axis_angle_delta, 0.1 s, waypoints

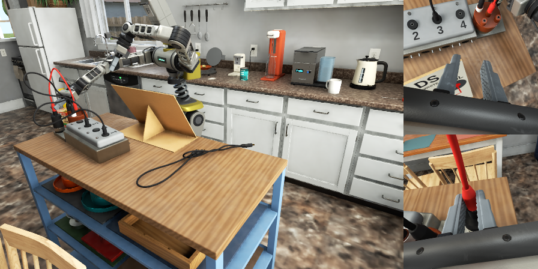R 746 -24 1057, 81 44 -38, 48 -88 0, 17. L 460 137 1246, 54 -13 -83, -24 -97 0, 31. Base. Camera 837 1512 1471, -50 -76 -41, -83 56 -3

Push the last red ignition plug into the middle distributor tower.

right position: 0.0 0.0 0.2; rotation: 0.35 -0.94 -0.03 0.2; gripper: 0.0
left position: 0.0 0.0 0.0; rotation: 0.40 0.45 0.80 0.2
base: -0.1 0.0 0.0
